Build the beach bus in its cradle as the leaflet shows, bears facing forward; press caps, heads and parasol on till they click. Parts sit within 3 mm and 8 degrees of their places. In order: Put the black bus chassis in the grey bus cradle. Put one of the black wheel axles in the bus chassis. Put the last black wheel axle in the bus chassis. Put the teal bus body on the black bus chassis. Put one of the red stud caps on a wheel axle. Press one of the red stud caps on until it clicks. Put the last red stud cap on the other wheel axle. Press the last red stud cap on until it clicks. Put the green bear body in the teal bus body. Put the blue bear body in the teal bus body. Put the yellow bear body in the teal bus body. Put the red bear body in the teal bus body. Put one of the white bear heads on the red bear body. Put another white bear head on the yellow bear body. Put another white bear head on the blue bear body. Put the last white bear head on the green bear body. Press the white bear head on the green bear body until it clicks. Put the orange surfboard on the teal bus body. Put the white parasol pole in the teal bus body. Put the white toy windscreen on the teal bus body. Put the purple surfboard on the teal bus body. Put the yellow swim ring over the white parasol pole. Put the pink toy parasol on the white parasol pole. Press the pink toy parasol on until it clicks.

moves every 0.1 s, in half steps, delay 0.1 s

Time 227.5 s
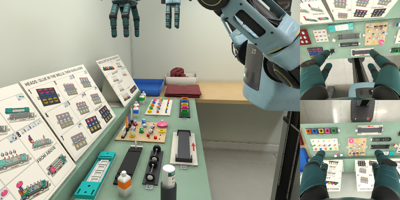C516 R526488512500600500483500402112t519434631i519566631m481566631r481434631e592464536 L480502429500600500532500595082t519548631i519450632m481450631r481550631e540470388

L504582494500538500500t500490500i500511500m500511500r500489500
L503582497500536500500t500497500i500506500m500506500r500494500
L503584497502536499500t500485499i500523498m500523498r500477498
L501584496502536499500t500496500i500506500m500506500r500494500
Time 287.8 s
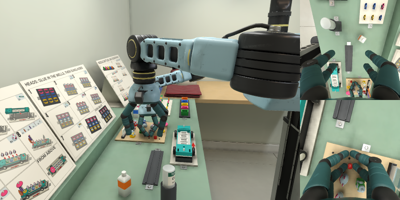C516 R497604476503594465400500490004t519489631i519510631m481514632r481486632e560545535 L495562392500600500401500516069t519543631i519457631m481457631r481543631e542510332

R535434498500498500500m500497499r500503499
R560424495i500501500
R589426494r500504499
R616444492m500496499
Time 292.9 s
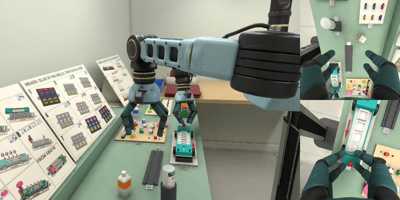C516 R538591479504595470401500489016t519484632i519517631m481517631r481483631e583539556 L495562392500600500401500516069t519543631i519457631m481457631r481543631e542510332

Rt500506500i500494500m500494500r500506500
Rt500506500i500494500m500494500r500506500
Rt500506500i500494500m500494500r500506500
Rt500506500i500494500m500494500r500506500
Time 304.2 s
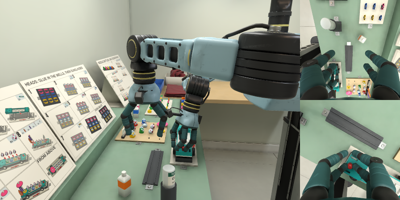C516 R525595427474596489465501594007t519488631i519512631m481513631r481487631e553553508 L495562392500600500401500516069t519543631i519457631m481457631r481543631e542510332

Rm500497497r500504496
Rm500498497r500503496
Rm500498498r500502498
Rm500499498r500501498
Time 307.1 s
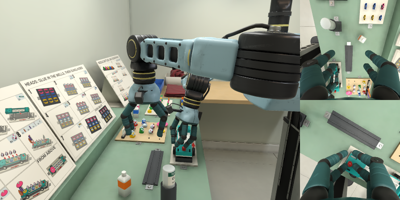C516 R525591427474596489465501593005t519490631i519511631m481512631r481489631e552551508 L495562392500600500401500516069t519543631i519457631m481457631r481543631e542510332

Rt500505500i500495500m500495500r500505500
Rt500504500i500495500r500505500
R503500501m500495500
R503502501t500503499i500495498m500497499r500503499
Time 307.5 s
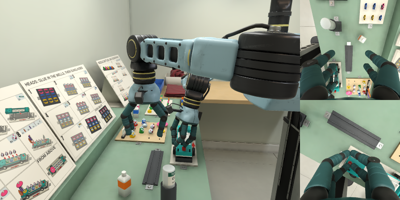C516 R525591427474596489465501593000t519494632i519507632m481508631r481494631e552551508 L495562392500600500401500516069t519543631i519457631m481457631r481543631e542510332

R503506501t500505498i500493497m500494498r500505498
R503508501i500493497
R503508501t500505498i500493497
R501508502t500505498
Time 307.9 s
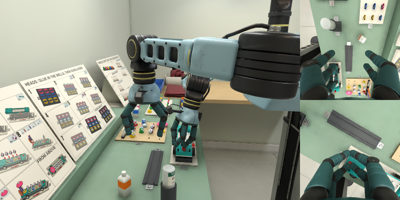C516 R525592427474596489465501593000t519495632i519507632m481507631r481494631e552552508 L495562392500600500401500516069t519543631i519457631m481457631r481543631e542510332

R501510502r500505498
R499510503
R501512502t500504498i500494497
R501512502
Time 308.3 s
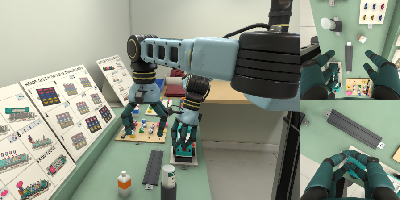C516 R525593427474596489465501593000t519495632i519507632m481506631r481493631e552552508 L495562392500600500401500516069t519543631i519457631m481457631r481543631e542510332

R501514502
hold
Rt500503498i500494497
hold
Ri500495497
hold
Ri500495498
R501508502t500503499i500495498
R501498504
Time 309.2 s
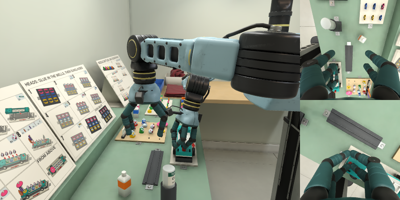C516 R525593427474596489464501593000t519494631i519507631m481507631r481494631e552552507 L495562392500600500401500516069t519543631i519457631m481457631r481543631e542510332

R499486504i500495498
R497472510499502503500t500502499
R488464526499506503500
R473468550499510503500m500496498
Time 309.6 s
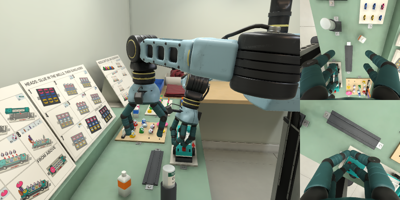C516 R524590428474596489466501594000t519494631i519507631m481506631r481494631e552551509 L494562392500600500401500516069t519543631i519457631m481457631r481543631e542510332

R457480577499516503500t500500499i500498498m500498498r500503498e509492556
R443490597499520503500t500491500i500507500m500506500r500494500e517496566
R435496610501522502500t500482500i500517500m500515500r500484500
R431500616501522504500t500481500i500519500m500517500r500482500
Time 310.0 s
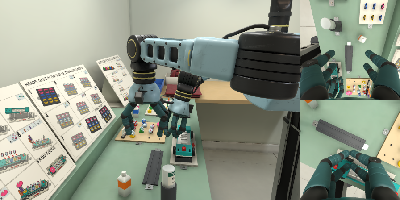C516 R514587445471595492477501597019t519482631i519517631m481515631r481485631e554550519 L495562392500600500401500516069t519543631i519457631m481457631r481543631e542510332

R431500616501522504500i500514500
R429500617499524504500t500495500i500507500m500507500
R431498616501524504500i500502500
R429498617501524504500
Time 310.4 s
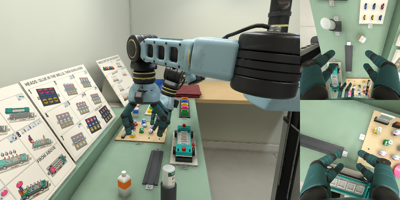C516 R503587462469595495488501599037t519473631i519526631m481524631r481475631e558547530 L495562392500600500401500516069t519543631i519457631m481457631r481543631e542510332

R431500616501524504500t500501500
R432504613499522504500
R440514604499522504500t500501500i500499500
R449526588501520504500t500501500
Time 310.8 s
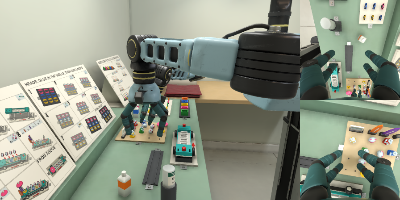C516 R491588481467594499502501600036t519474631i519526631m481525631r481475631e562545537 L495562392500600500401500516069t519543631i519457631m481457631r481543631e542510332

R461536569501518504500
R473540548501514504500
R484532531501510502500
R493520515
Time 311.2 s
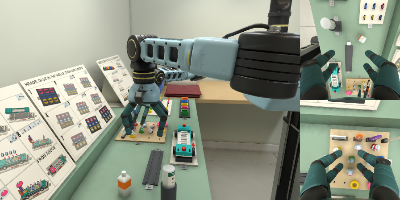C516 R485594491466594503511501599034t519475631i519525631m481525631r481475631e563545538 L495562392500600500401500516069t519543631i519457631m481457631r481543631e542510332

hold
hold
hold
hold
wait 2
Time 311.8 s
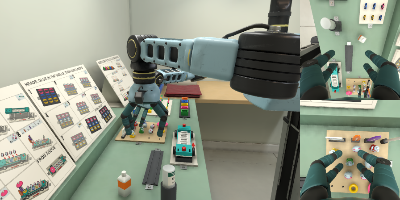C516 R485595492466594503511501599034t519475631i519525631m481525631r481475631e563546538 L495562392500600500401500516069t519543631i519457631m481457631r481543631e542510332

R504498499
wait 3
R502514499
R502528499503498501500
R502538499
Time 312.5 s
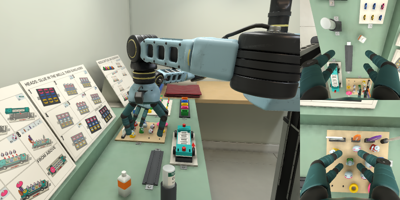C516 R485596491466594503511501599034t519475631i519525631m481525631r481475631e563546538 L495562392500600500401500516069t519543631i519457631m481457631r481543631e542510332

R503536501
R502526499
hold
hold
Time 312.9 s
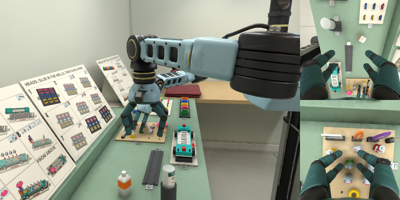C516 R485602491466594504511500599034t519475631i519525631m481525631r481475631e564548537 L495562392500600500401500516069t519543631i519457631m481457631r481543631e542510332

Rt500505500i500496500m500495500r500505500
hold
R503498501t500505500i500496500m500495500
Rt500503500i500496500m500497500r500504500
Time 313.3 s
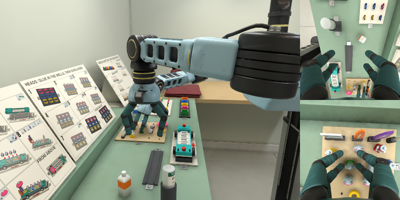C516 R485602491466594504511500599027t519479631i519522631m481521631r481479631e564548537 L495562392500600500401500516069t519543631i519457631m481457631r481543631e542510332

Rm500497499r500503499
hold
Rt500502499i500498499m500496499r500504499
hold
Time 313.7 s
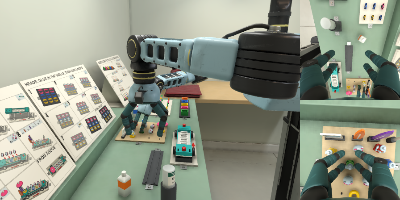C516 R485602491466594504511500599020t519482630i519518630m481519631r481480631e564548537 L495562392500600500401500516069t519543631i519457631m481457631r481543631e542510332

Rt500501500i500499500
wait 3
R504488499500496500500t500499500m500499500r500501500
R507474495500490500500
R513460489500482500500m500498500r500502500
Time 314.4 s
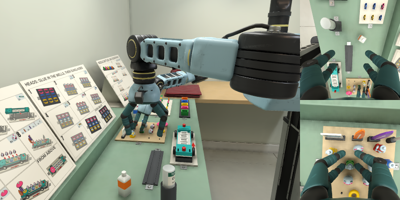C516 R485601491466594503509500600020t519482631i519518631m481520631r481480631e564547538 L495562392500600500401500516069t519543631i519457631m481457631r481543631e542510332

R521450482500472500500
R530448472500464500500r500503500
R538450463500458500500m500497500
R542462457499456498500r500503500
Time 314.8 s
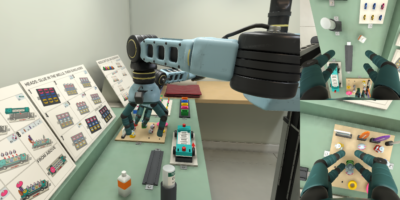C516 R490592486465594496487499599020t519482631i519518631m481520632r481480632e565545541 L495562392500600500401500516069t519543631i519457631m481457631r481543631e542510332

R545474454499454498500r500503500
R548486449499454498500m500496499r500504499
R551492448497452499500
R554496444497452499500
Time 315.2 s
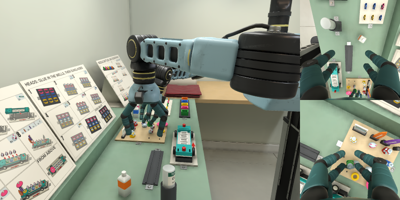C516 R498589477468594487461500592020t519482631i519518631m481519632r481481632e565544542 L495562392500600500401500516069t519543631i519457631m481457631r481543631e542510332

R556498442497454499500e503510497
R556500442500454500500r500504499e499512492
R556500442500454500500m500496498
R556500442500454500500m500495498r500504498
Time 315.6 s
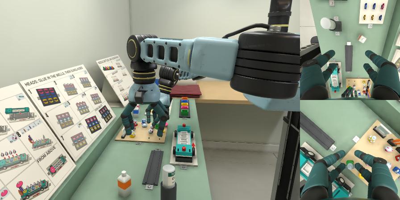C516 R506589468472594480440500580020t519482631i519518631m481519632r481481632e566545541 L495562392500600500401500516069t519543631i519457631m481457631r481543631e542510332

R556498442499454498500
R556498442499454498500r500505498
R556498442499454498500
R556498442499454498500
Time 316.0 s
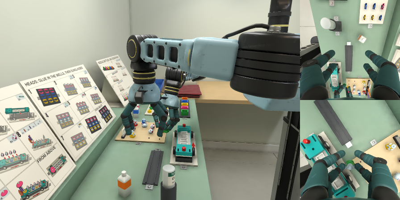C516 R515589458479594473421500562020t519482631i519518631m481519631r481481631e564546539 L495562392500600500401500516069t519543631i519457631m481457631r481543631e542510332

R556500442500454500500
R554500444500454500500
R549502448498454501500m500495499r500506499
R545504454499458498500
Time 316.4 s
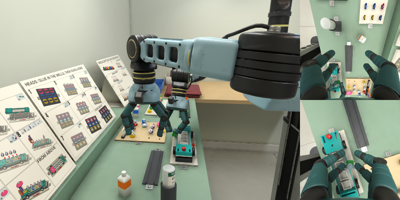C516 R524589448487594469408500538020t519482631i519518631m481519631r481481631e561547535 L495562392500600500401500516069t519543631i519457631m481457631r481543631e542510332

R539508461499462498500
R533512467499470498500m500494498
R527516473498476501500r500506498
R517512483
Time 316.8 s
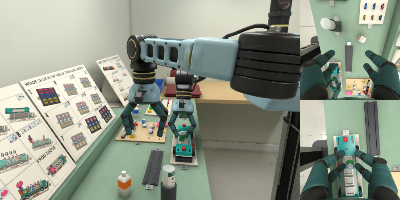C516 R530591442494594467402501520020t519482631i519518631m481519631r481481631e560548532 L495562392500600500401500516069t519543631i519457631m481457631r481543631e542510332

Rm500494498
R504500499500498500500
R503500501
hold
Rm500493498
hold
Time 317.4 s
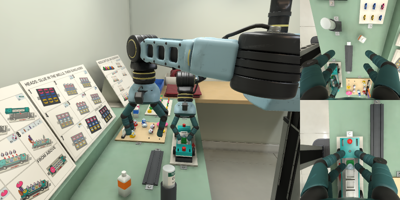C516 R531592441495594466401500517020t519482631i519518631m481519631r481481631e559548531 L495562392500600500401500516069t519543631i519457631m481457631r481543631e542510332

hold
R503502503496498499500
R504504505492496501500
R504504505492496501500
hold
Rr500506498
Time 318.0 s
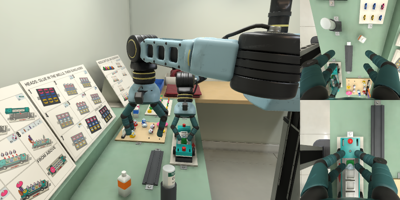C516 R531593442495593463401501515020t519482631i519518631m481519631r481481631e561549533 L495562392500600500401500516069t519543631i519457631m481457631r481543631e542510332

Rr500506497
hold
Rm500492498
Rr500507498
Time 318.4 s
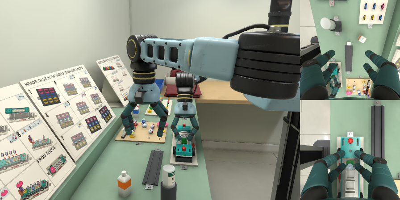C516 R531593441495593463401501515020t519482631i519518631m481519631r481481631e561549533 L495562392500600500401500516069t519543631i519457631m481457631r481543631e542510332

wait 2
R502502499501502502500
R502502499501502504500
R502504499
R502506499
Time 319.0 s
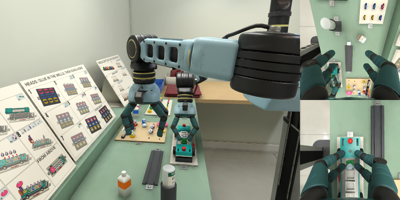C516 R531593441494593463401500516020t519482631i519518631m481518631r481481631e561549533 L495562392500600500401500516069t519543631i519457631m481457631r481543631e542510332

R503506501r500508499
R503506501
hold
hold
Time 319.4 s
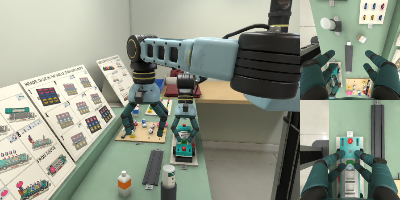C516 R531594441493593463401499516020t519482631i519518631m481518631r481481632e561549533 L495562392500600500401500516069t519543631i519457631m481457631r481543631e542510332

hold
hold
R501502502r500508497
R501504502
R501506502
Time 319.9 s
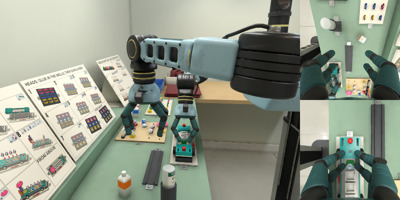C516 R531595441493593463401499516020t519482631i519518631m481519631r481481631e561550533 L495562392500600500401500516069t519543631i519457631m481457631r481543631e542510332

R503504501m500492497r500508497
hold
hold
hold
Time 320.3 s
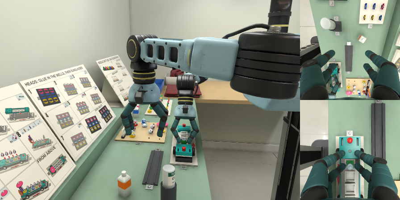C516 R531596441493593463401499516020t519482631i519518631m481519631r481482631e562550533 L495562392500600500401500516069t519543631i519457631m481457631r481543631e542510332

Rt500495501i500505501m500498498r500503498
Rm500499498r500502498
Rt500496500m500499498r500501498
Ri500502500m500499499r500500499
Rm500499499
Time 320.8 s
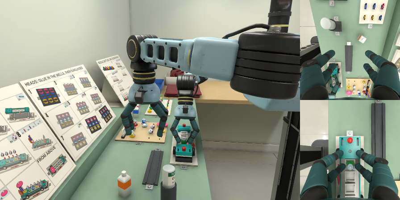C516 R531596441493593463401499516029t519477631i519522631m481520630r481481630e562550533 L495562392500600500401500516069t519543631i519457631m481457631r481543631e542510332

Rm500500499r500499500
Rm500501500
Rm500501501r500499500
Rm500502502r500498501
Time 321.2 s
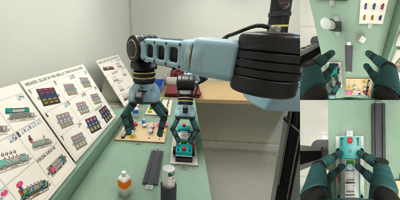C516 R531596441493593463401499516030t519477631i519523631m481520629r481479630e562550533 L495562392500600500401500516069t519543631i519457631m481457631r481543631e542510332

Rm500502501
Rm500502501r500498501
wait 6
R503480501
R501462504
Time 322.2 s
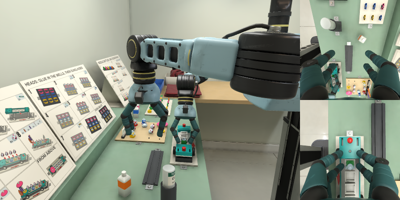C516 R531596441493593463401499516030t519477631i519523631m481523631r481477631e561550533 L495562392500600500401500516069t519543631i519457631m481457631r481543631e542510332

R493452517498508501500
R484456533496518501500t500498500i500502500m500502500r500498500
R475470549494528500500
R472484559492536501500r500498500
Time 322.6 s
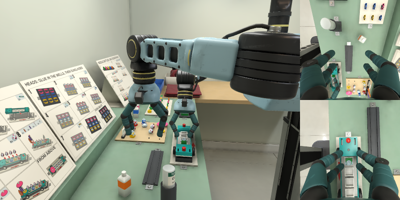C516 R529588444491592463402499522032t519476631i519524631m481524631r481477631e563547537 L495562392500600500401500516069t519543631i519457631m481457631r481543631e542510332

R467494567492542503500
R463498575492546503500
R459498581493546505500
R459500583491546505500
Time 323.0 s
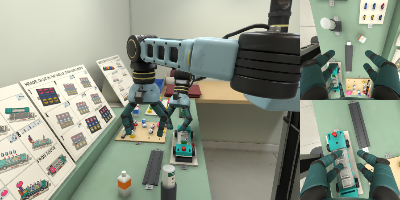C516 R522587457479590462412500547034t519475631i519525631m481525631r481475631e570546545 L495562392500600500401500516069t519543631i519457631m481457631r481543631e542510332

R458500583492546507500
R458500583494546506500
R458500583494546506500
R458500583494546506500
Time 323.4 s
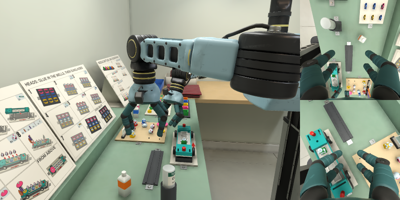C516 R515587470468588464425500566034t519475631i519525631m481525631r481475631e578544552 L495562392500600500401500516069t519543631i519457631m481457631r481543631e542510332

R459500583494546506500
R459500581496546508500
R457498581496546508500
R457500581497546510500
